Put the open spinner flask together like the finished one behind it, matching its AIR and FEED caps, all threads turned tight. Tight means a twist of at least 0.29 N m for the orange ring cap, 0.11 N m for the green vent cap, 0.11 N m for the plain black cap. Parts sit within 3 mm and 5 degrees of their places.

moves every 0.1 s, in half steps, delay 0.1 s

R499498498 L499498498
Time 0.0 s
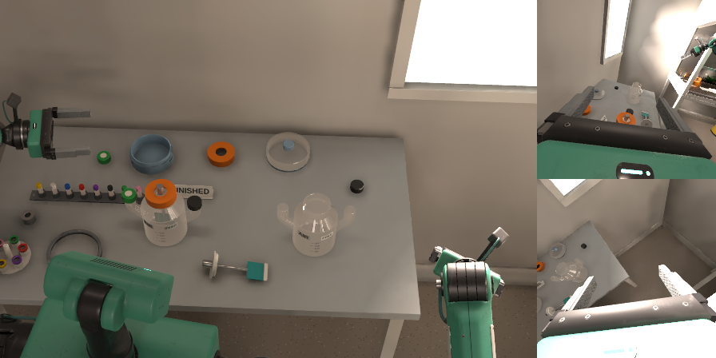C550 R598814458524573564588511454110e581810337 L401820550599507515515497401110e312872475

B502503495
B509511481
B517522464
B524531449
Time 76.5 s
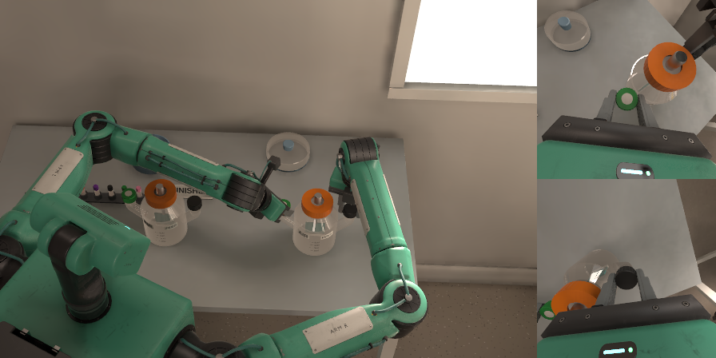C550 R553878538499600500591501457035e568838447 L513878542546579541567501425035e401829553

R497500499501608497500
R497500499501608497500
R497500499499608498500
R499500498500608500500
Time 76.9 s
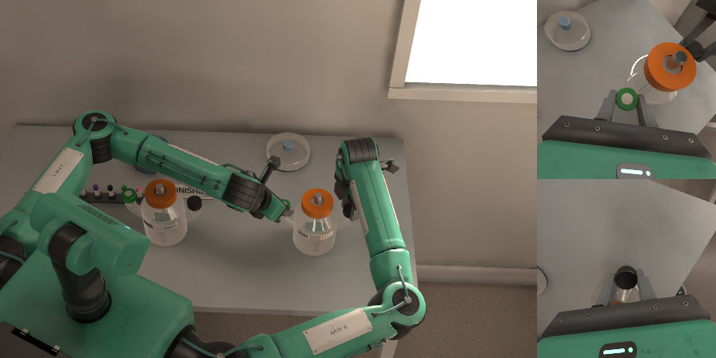C550 R553878538500600500533500405035e567841448 L513878542546579541567501425035e401829553

R499500498502604499500
R499500498499586498500
R497500499499566498500
R497500499502548499500
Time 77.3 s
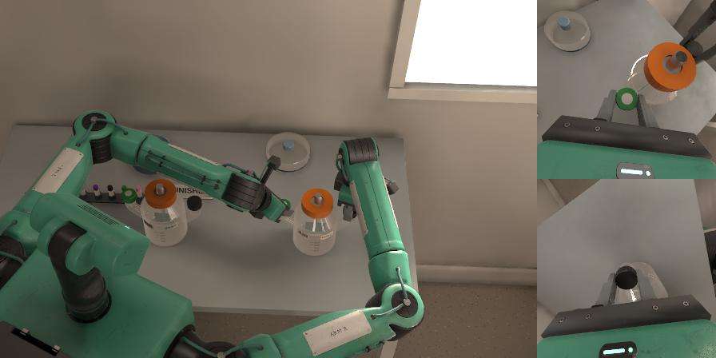C550 R553878538500600500461500408035e566843448 L513878542546579541566501425035e401829553

R497500499502536499500
R499500498500522500500
hold
hold
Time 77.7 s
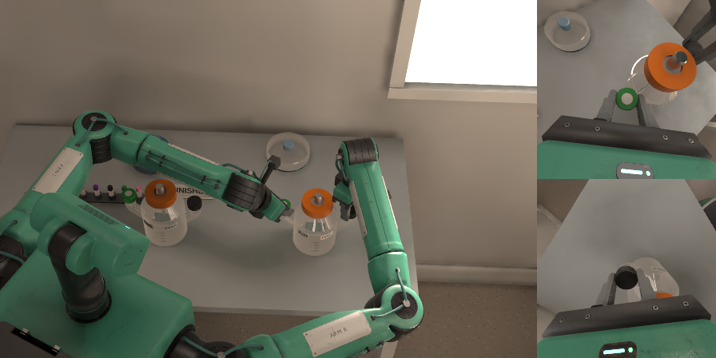C550 R553878538500600500439500421035e566844448 L513878542546579541566501425035e401829553

R497500499500514500500
R497500499500522500500
R497498499499518498500
hold
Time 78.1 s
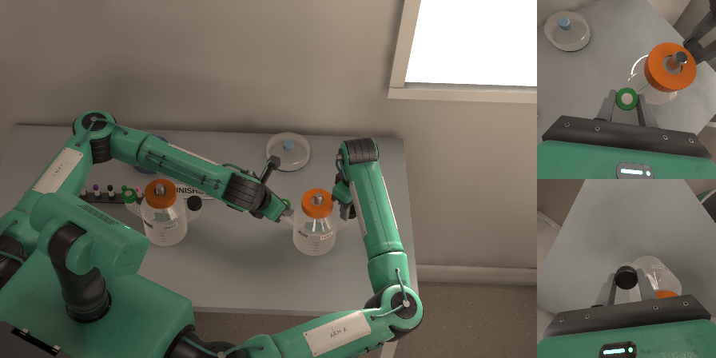C550 R553878538500600500433500426035e566844448 L513878542546579541566501425035e401829553

hold
R497498499500524500500
R499498498500544500500
R500498500502534499500
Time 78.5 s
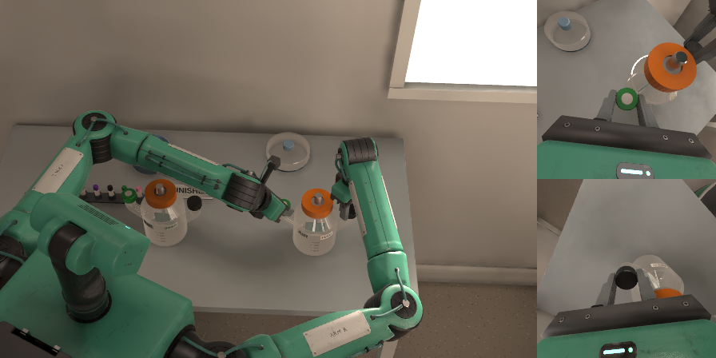C550 R553878538500600500427500432035e566844448 L513878542546579541566501425035e401829553

R500498500502516499500
hold
hold
R498498501500502500510 L496498497498500501511
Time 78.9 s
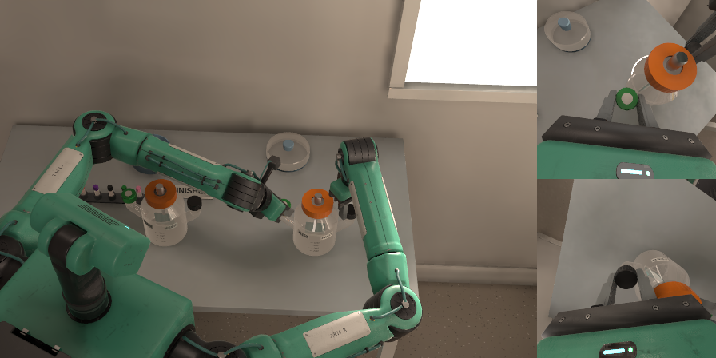C550 R553878538500600500418500443035e566845448 L514878542546579541567501425035e401829553

R498498501500502500509
hold
R497498499502502499500
L497496499
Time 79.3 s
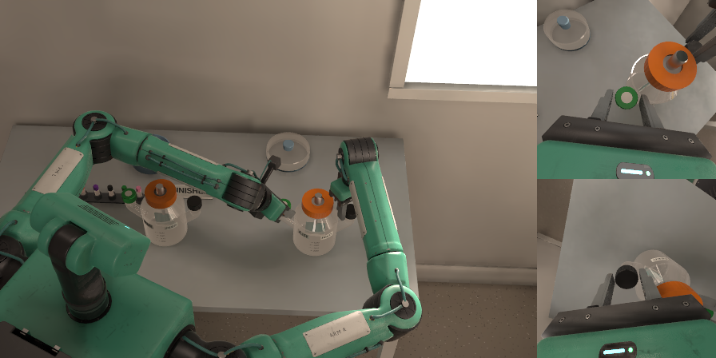C550 R553878538500600500417500444044e566845449 L513878542545579541566500425046e401829553

R498488496 L494490496
R497476499 L488482490
R497458499 L480468483
R497444499e501466511 L473458478
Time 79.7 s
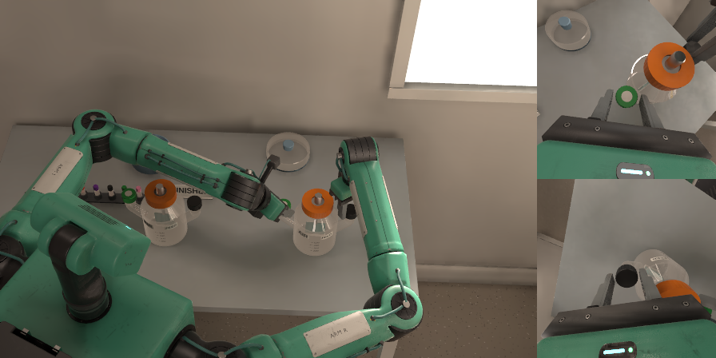C550 R553876538500600500417500444044e566844448 L513876541545579541566500425046e401828553

R499430494506496495500e512446496 L464448473499500498500
R503426487514492488500e519448479 L457442468496502497500
R506434472524484481500 L442436460492506497500
R510446457533474472500 L427436456487508500500
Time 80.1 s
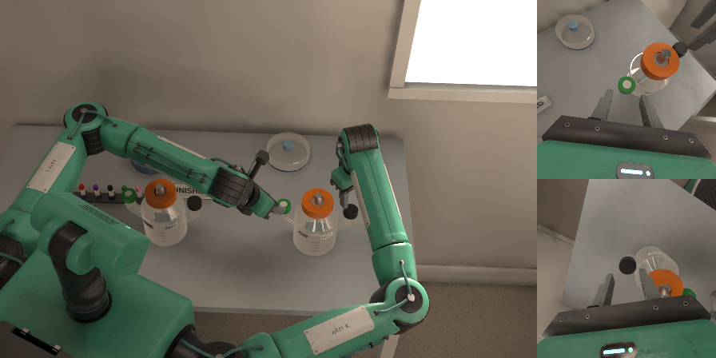C550 R553863537504600505419507442044e569835446 L506866535547579540566499425046e396823554

R513456437532466466500 L421442459487508500500
R515462423529464463500 L425450462489506501500
R516470416521464462500 L436464471494504501500
R514478417516468465500 L452474479496502502500
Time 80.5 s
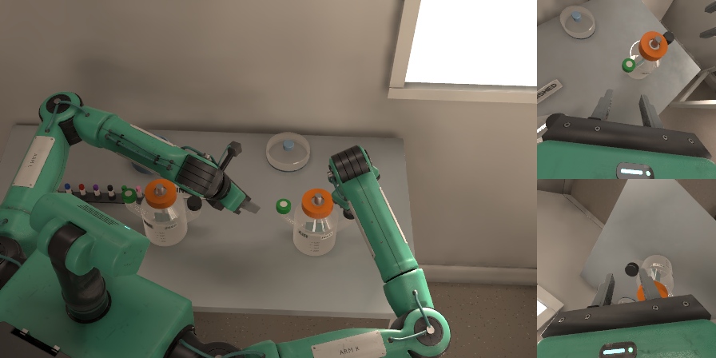C550 R556854527520594528435534432044e577832426 L492855527549581531562492422046e384818557

R512486429512476474500 L470486488
R508490445507486483500 L483492493498500501500
R504492464504494491500 L492496497
R499496480
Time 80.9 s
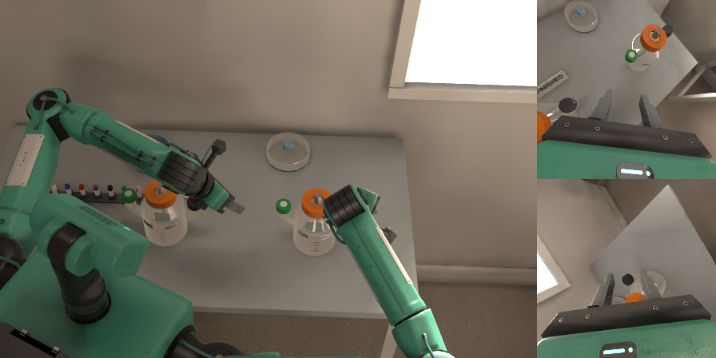C550 R559850509534583545461556427044e580831405 L484850523549582528561491421046e378816557

hold
hold
hold
L497498499
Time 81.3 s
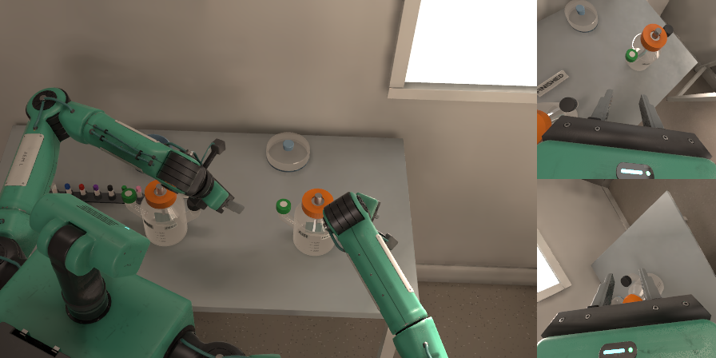C550 R560850507534582546463557427044e580831402 L483850523549583528561491421046e378816557

hold
hold
hold
hold
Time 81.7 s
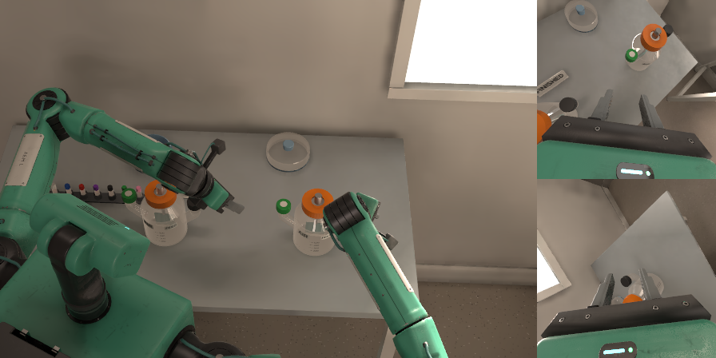C550 R560850507534582546462557427044e580831402 L483850523549583528561491421046e378816557

hold
hold
hold
hold
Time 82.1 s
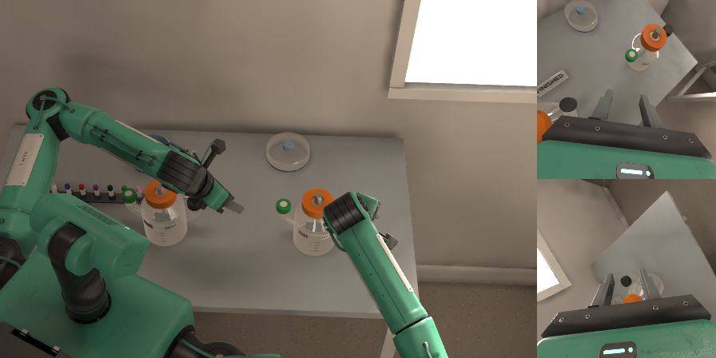C550 R560850507534582546462557427044e580831402 L483850523549583528561491421046e378816557

done
